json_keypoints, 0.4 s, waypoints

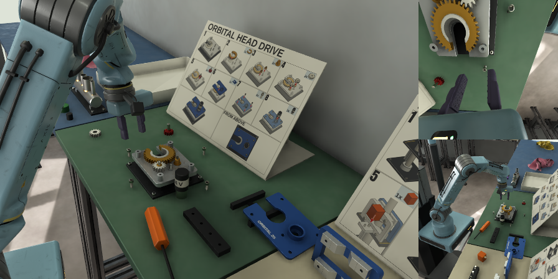R 369 314 82, 6 -16 -99, -92 -40 1, 39. Base. Camera 221 -458 542, 36 77 -52, 92 -40 5
{"arm": {"points": [361.7, 333.5, 200.0, 396.4, 326.2, 81.5, 342.0, 302.5, 82.0]}, "base": [0.0, 0.0, 0.000]}

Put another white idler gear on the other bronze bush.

{"arm": {"points": [323.8, 382.1, 195.3, 365.9, 392.2, 79.4, 337.7, 340.0, 79.9]}}
